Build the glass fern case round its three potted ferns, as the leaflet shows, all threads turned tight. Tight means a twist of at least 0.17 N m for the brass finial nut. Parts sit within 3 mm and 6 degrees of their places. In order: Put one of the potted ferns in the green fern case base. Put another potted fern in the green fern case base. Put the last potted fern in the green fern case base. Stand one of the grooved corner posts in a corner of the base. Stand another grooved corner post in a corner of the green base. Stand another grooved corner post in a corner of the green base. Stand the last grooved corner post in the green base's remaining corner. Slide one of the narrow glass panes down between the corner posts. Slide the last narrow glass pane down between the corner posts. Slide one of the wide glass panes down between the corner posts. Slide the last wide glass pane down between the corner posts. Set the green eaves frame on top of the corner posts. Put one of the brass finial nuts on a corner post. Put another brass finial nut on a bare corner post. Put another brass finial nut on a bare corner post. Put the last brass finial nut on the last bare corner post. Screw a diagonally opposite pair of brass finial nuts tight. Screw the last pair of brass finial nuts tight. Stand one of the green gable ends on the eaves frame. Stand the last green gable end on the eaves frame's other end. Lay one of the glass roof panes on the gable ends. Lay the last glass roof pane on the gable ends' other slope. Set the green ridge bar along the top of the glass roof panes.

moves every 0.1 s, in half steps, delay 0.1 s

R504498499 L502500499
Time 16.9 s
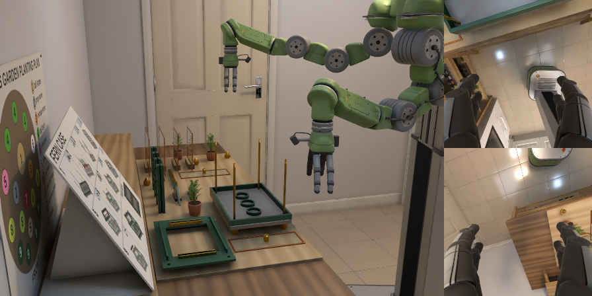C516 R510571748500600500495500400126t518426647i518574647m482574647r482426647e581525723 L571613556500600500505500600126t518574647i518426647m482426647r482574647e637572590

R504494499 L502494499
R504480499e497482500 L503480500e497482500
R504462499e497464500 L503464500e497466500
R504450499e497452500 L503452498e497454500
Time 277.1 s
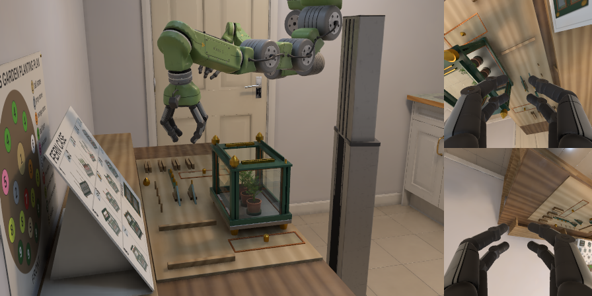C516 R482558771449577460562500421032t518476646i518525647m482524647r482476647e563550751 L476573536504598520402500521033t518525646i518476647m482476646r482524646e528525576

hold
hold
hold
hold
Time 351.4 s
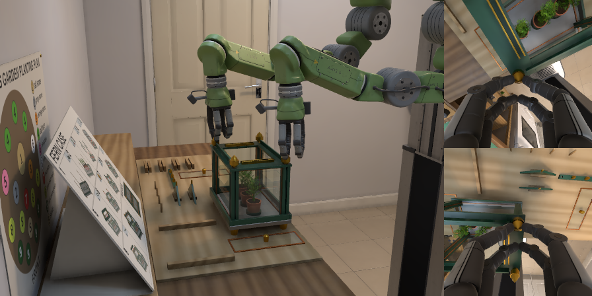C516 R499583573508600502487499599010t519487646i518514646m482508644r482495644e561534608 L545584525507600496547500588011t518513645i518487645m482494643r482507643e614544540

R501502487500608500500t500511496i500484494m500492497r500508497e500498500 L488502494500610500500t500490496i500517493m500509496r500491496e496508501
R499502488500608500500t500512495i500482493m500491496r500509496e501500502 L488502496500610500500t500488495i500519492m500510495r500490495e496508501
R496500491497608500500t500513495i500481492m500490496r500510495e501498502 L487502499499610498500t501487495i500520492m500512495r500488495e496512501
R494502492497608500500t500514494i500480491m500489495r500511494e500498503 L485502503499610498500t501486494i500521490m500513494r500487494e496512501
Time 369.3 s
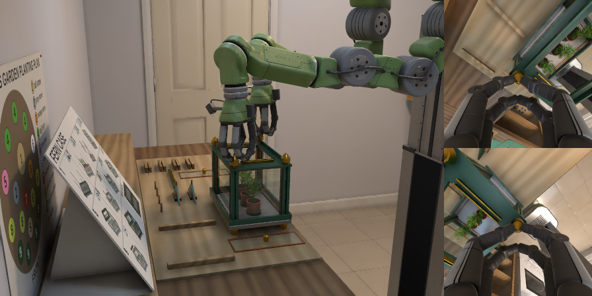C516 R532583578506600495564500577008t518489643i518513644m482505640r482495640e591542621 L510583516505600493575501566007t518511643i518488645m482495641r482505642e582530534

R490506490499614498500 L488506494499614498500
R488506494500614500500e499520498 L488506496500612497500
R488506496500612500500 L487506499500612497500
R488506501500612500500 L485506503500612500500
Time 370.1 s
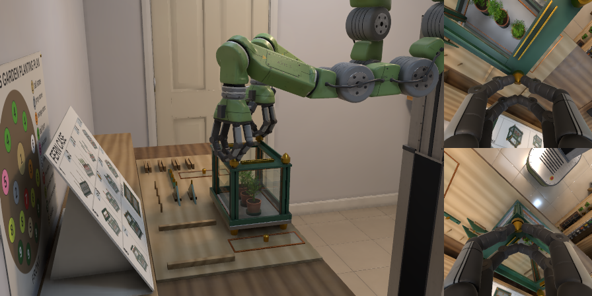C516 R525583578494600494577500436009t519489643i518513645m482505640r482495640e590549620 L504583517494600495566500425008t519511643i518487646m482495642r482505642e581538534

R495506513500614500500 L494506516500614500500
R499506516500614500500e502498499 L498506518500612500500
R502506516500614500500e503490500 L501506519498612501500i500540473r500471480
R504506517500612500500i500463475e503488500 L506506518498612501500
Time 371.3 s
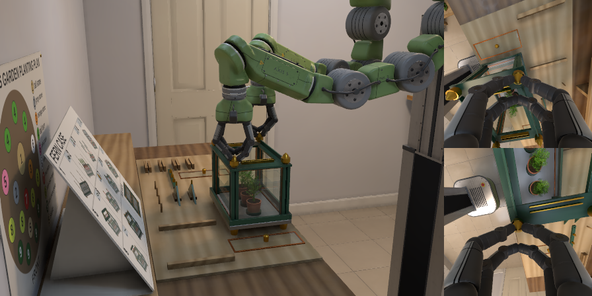C516 R528583585500600508400500506008t519489643i518513645m482505640r482495640e591542620 L508583523502600508402500522008t519511643i518487646m482495642r482505642e579543533

R506506501502520499500 L508506504501520502500
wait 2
R504504502t500514493i500474486m500483491r500517491 L503504505t500484492i501528484m500520488r500480488
Rt500503498i500493497m500496498r500504498 Lt500496499i500507498m500505498r500495498
R501504502500494497500t500499500i500501500m500501500r500499500 L503502505503494500500t500501500i500499500m500499500r500501500
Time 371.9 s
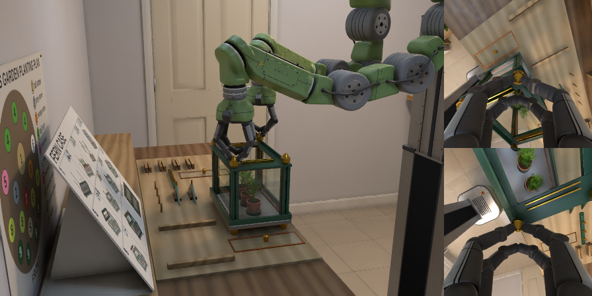C516 R529583585501600509401499515009t519489643i518514645m482505641r482495641e591542620 L508583523502600508405500530009t519511643i518487646m482495642r482505642e579543533

R501502502500486497500t500499500r500499500 L503502505503486500500t500501500m500499500r500501500
R498502501500468500500t500498500i500502500m500501499r500499499 L501504504502468499500t500502500i500498500m500499500r500501500
R496504501500448500500t500498500i500503500m500501500r500499500 L495504503502448499500t500502500i500497500m500499500r500501500
R492502499500422500500 L492502503500422500500t500503500i500495501m500498500r500502500
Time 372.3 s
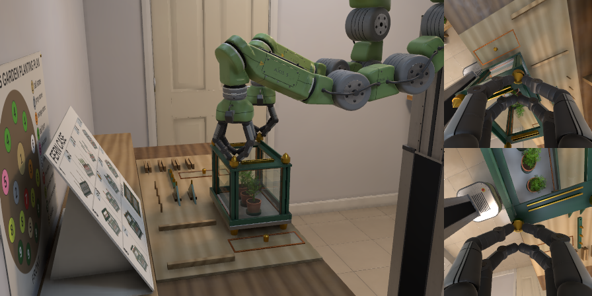C516 R528583585500600509400500498013t519486643i518515644m482508641r482493641e591542620 L507583524501600509401500513012t519514644i518486645m482492642r482507643e579543533

R488502496500400500500i500503501 L490502500500400500500i500495501
R488502494500392500500t500501500e504488502 L489502498500392500500i500495501
R491500491500390500500e501492502 L488500494500390500500i500498500e504498502
R495500489500390500500t500502500i500499500 L491498491501390502500i500501500e500504500
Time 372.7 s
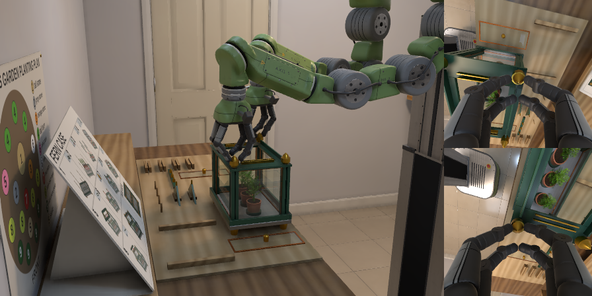C516 R525584584494600506427500431017t519485643i518518645m482508641r482492641e592540621 L504583523496600507417500444020t519517644i518480646m482491642r482509643e581542533

R496500488500390500500i500499500e497508500 L495498489501390502500t500501501i500499500m500495501r500505501
R498500487500390500500e497508500 L496498488500390500500i500499500
R500500486500390500500e497508500 L498500487500390500500i500499500
R502500486498390501500e498504501 L500500486500390500500
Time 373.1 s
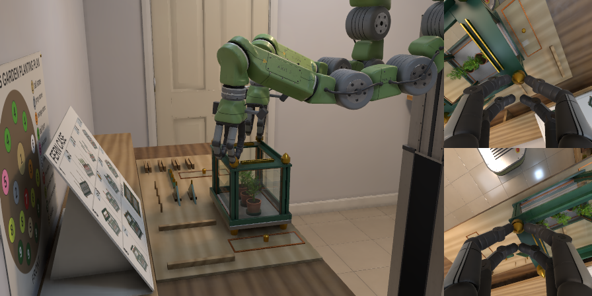C516 R524584581492600500502501400015t519486643i518517645m482508641r482492641e592541621 L503583520491600502486500401022t519518645i518480646m482487643r482513644e581542533

R507500485498390501500e498504501 L505502487500390500500
R511500487500390500500e496504501 L508498487500390500500t500499499
R512502489500390500500e494500499 L511498487500390500500
R516500491500392500500e496498501 L513498491500390500500
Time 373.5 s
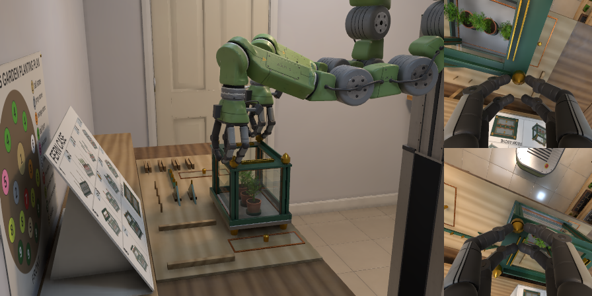C516 R526584578495600494575500434015t519486644i518517645m482508641r482492641e592541621 L503584517493600495564500423022t519518645i518480646m482486643r482514644e582539534

R518500494500390500500e497496500 L517500493500390500500
R518502497499390498500t499502499e496496501 L519500496500392500500
R520502501499390498500e494496499 L519498499500390500500
R520500503499390498500e494496499 L518498502500390500500
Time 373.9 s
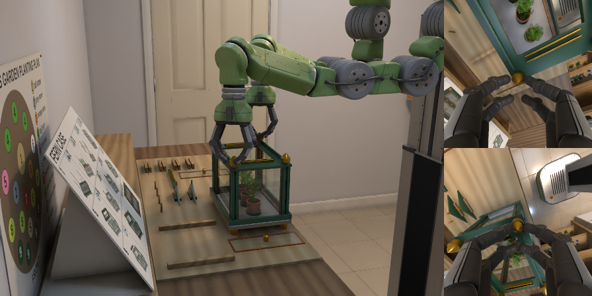C516 R529584577501600492599500510015t518486643i518517645m482508641r482492641e592540621 L507584515500600491600500494022t519517644i518480646m482486643r482514644e582534534

R517500507500390500500e496496498 L518498504500390500500
R515500511500390500500e496494498 L516498508500390500500
R514502512499390498500e496490498 L514496510500390500500e496474498
R510502515499390498500e496488498 L514498512500390500500e495486496
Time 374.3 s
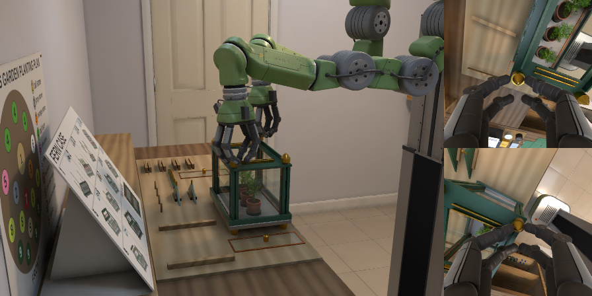C516 R532584578507600495560500580015t518486643i518518645m482508641r482492641e592539621 L510584516506600494572500570022t519517644i518480646m482486643r482514644e582529534

R507500517500390500500e496492498 L510498515500390500500e495500496
R506500518500390500500t501502499e498494497 L507500517500390500500e495500496
R500500517500394500500i500498499e496496498 L504500517500392500500t500501501m500498501r500502501e498496497
R498502514500408500500t501502499e496494498 L502500516500408500500m500497501r500503501e498492497
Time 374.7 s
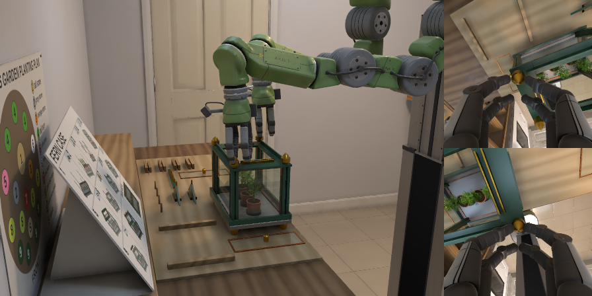C516 R533584582509600502482500598015t519487643i518518645m482508641r482492641e592537621 L511584519509600500498500600022t519517644i518480646m482486643r482514644e582528534

R498504511500430500500e498496497 L501502512500430500500t500501501e498492497
R500504507500460500500t500502500e496502498 L502500506500460500500
Ri500497500
R502502503
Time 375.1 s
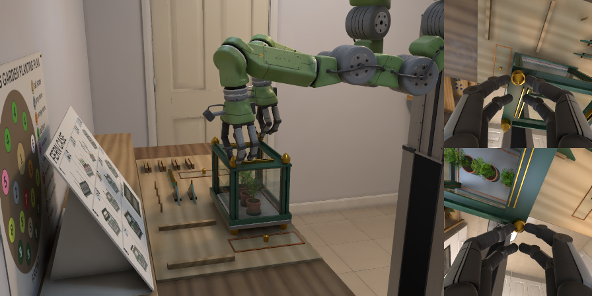C516 R532584583507600505442500582014t519488642i518518645m482508641r482492641e592537621 L511584521508600504455500590023t519519645i518480646m482483644r482516645e582527534

Rt499501500 L501498502
Ri500497499
Ri500497499
hold
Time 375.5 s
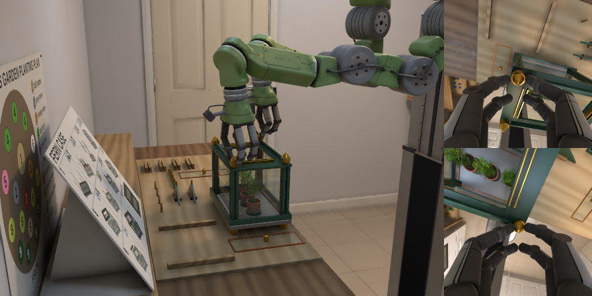C516 R532584583507600505442500581014t519488643i518518645m482508641r482492641e592537621 L511584521508600504456500590023t519519645i518480646m482483644r482517645e582527533

Ri500497499
L504496502
L504494502
hold
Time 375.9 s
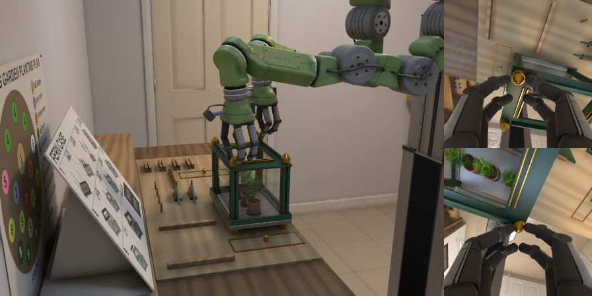C516 R532584583507600505442500581014t519487643i518517645m482508641r482492641e592537621 L511584521508600504456500590023t519519645i518480646m482483644r482517645e582527534

Lt500501500i500499500m500498501r500503501
Ri500496499 Lt500502501m500496502r500504502
hold
Rt500493504i500502502m500506506r500494506 Lt500498501i500504500m500501501r500498501
R503504505502502499500t500492504i500503502 Lt500492501i500509501m500508501r500496501
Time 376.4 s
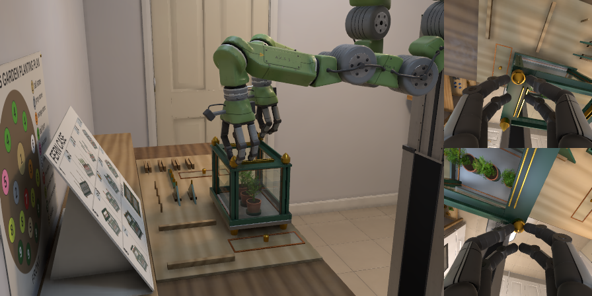C516 R532584583507600505442500581014t519487643i518517645m482508641r482492641e592537621 L511584521508600504456500590025t519520646i518479646m482480646r482520646e582527534

Ri500503501m500503504r500497504 Lt500496500i500509500m500504500r500495500
Rt500501500i500495499m500498499r500502499 Lt499500500i500499500m500505500r500495500
R503498500500504500500t500508498i500488496m500491496r500509496 L504502502500504500500t500496499i500506498m500504499r500496499
R503498500500510500500t500509498i500488496m500490496r500510496 L503502500500510500500t500491497i500511496m500509497r500492497
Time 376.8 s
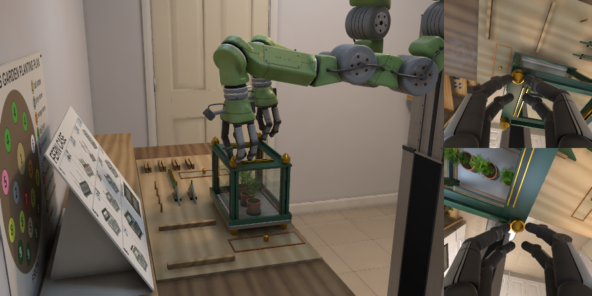C516 R532584584508600505443500582021t519481646i518518646m482512646r482488646e592537621 L511583521508600504456500590019t518517647i518482647m482486647r482514647e582527534

R503498498500518500500t500508498i500487496m500491497r500509497 L504500499500518500500
R505498497500532500500t500509497i500485495m500493497r500507497 L505500497500530500500
R505498494501550502500t500511496i500484494m500492496r500509496 L505500494500550500500t500494498
R504498492501570502500t500512496i500482494m500490496r500510496 L504504492500572500500t500495498i500509497
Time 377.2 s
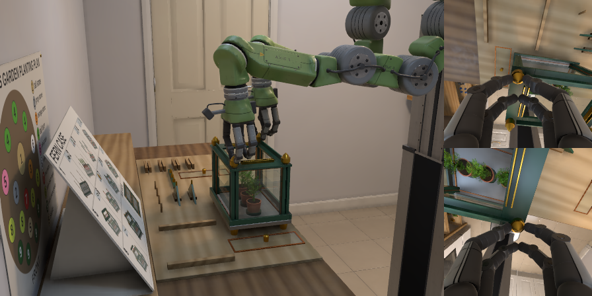C516 R533584583508600504455500589018t519483646i518517646m482506644r482494644e592537621 L511583521508600503469500595013t519514646i518485646m482493644r482508644e582527534

R502498489500590500500t501513495i500481492m500489495r500511495 L502504489500590500500t500494498i500510497m500502499r500498499
R497498485501604502500 L499504488500604500500t500493498i500511497m500503499r500496499
R488498486501612502500t502514494i500479491m500486493r500514493e496508501 L495504486500612500500t500493497i500513495m500505498r500495498e493534500
R482500488501614502500 L489506488499614498500t499493497i500515494m500506497r500494497
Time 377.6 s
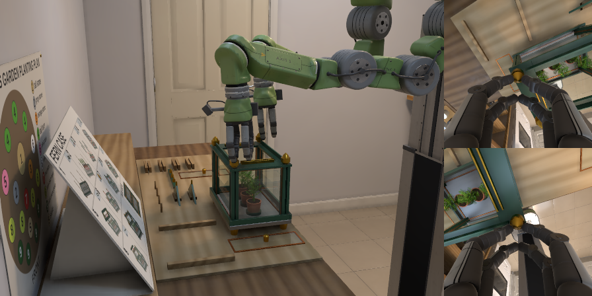C516 R534584579509600498526499597009t517487645i518512644m482506644r482495644e591542620 L512583518507600497541500591011t519512646i518485647m482494644r482507644e581533534

R484506492501614502500t501509497i500484494m500487494r500513494e502506503 L487506492499614498500t499492497i500516494m500507497r500493497
R482506496501614502500t501510496i500483493m500486493r500514493 L485504496499614498500t500490496i500517493m500508496r500492496
R481506501501614502500t501511495i500481491m500484492r500516492e498518501 L484504499499614498500t500489496i500518493m500510496r500491496e497512500
R480506507500614500500t501512495i500481491m500483492 L485504503499614498500t500488495i500520491m500511495r500489495
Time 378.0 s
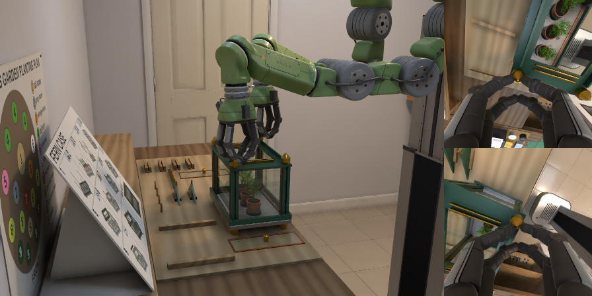C516 R531583576504600493590499544007t517488645i518512645m482506644r482495644e591544620 L508583515502600492595501530010t518512645i518486646m482495643r482507643e581538534

R483506510500614500500t502513494i500479490m500482491r500518491 L486504508498614501500
R483506514501614502500t502514494i500479489m500481490r500519490 L488504511498612501500t500486494i500522490m500512494r500487494
R486506518501614502500t502515493i500478488m500480489r500520489 L490504514497612500500t500485494i500523489m500514493r500486493
R491508521502614499500i500477488m500479488r500521488e501506502 L493504517497614500500t500485493i500524488m500515492r500485492
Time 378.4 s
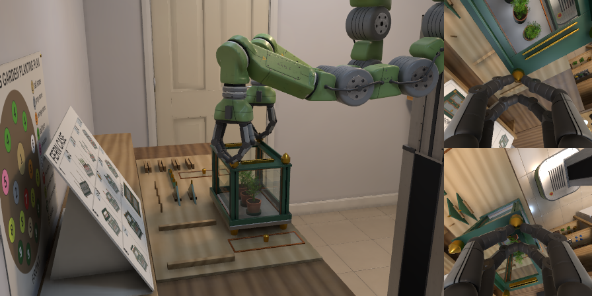C516 R526583575497600492593500462007t517488645i518511645m482505644r482495644e589550619 L504583515495600493586501449010t518512645i518486647m482495643r482506643e581541534

R495508523502614499500t502517492i500475487m500478487r500522487 L495504521497614500500t500484493i500526488m500516492r500484492
R499508526502614499500t502518491i500474486m500477486r500523486e503502500 L498504521498614501500t500483492i499527487m500517491r500483491
R504508527502614499500i500473485m500476485r500524485e503498500 L503504522500614500500t500482492i499528486m500518490r500482490
R510508525502614499500t502518491i500472484r500525485e503494500 L508504521498614501500t500482491i499529485r500481489
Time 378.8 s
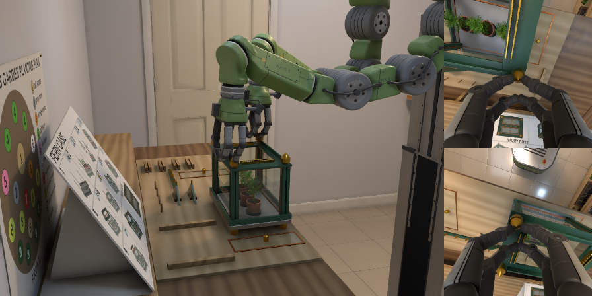C516 R523583578492600496543500410007t517488645i518511645m482505644r482495644e590550619 L502583518491600498528501404010t518512646i518486647m482496643r482506643e581543534

R515508524502614499500i500473485m500476486r500524486 L509504520498614501500i499528486r500482490
R519508521500612497500t502517491m500477486e503488500 L514504520498612501500t500483492i499527486
R522508517500612497500e504476502 L517504517500612500500
R525508511502612499500t502516492i500474486m500478487r500522487e503474500 L519504513500614500500
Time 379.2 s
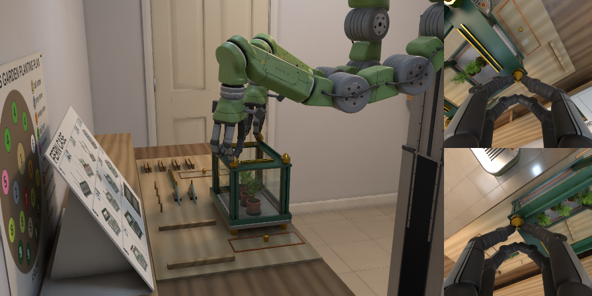C516 R523583583491600503460500408007t517489645i518512645m482505644r482495644e590548620 L503583522493600505447500415009t518512646i518486647m482496643r482506643e580544533

R527508508502612499500e502478499 L520504511501614502500
R527508503500612497500e498486497 L522504507501614502500
R526508499500606497500t502515492e492498496 L521504502501606502500
R521508495500588497500 L517504500500588500500i499526487m500517491r500483491
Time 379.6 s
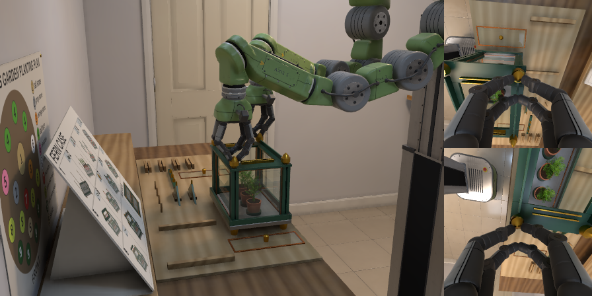C516 R527583587497600509402499479007t517489645i518512645m482505644r482495644e591543620 L507583524499600508400500493010t518512646i518486647m482496643r482506643e579545533

R516506491500562497500 L513504498502562499500i499527487
R510506490500530497500 L508504497502532499500i499526487
L504504499t500483492i499526487
Rt501517491i500473485m500477486r500523486 Li498526486m500516491
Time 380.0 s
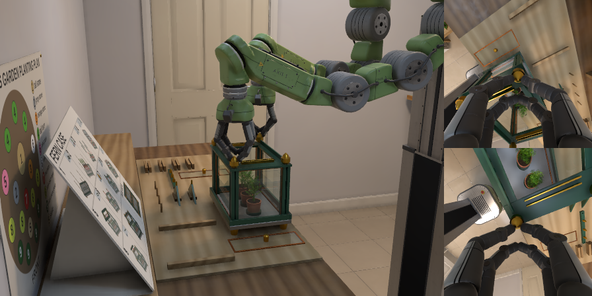C516 R529583587501600509401499516007t517489645i518512645m482505644r482495644e591544620 L508583524503600508405500531009t518512646i518486647m482496643r482506643e579544533

Li498526486
Rt501516492i500475486m500479487r500522487 L503502498t500490496i499516493m500510495r500490495
Rt501507496i500485493m500490494r500510494 Lt500498499i500503499m500502499r500498499
R503504490500496497500t501496501i500501500m500507501r500492501 L503500498503496500500t500501500i500499500m500499500r500501500
R503504490499490498500t501490502i500509501m500516503r500484503 L502500499503490500500t500502500i500498500m500499500r500501500
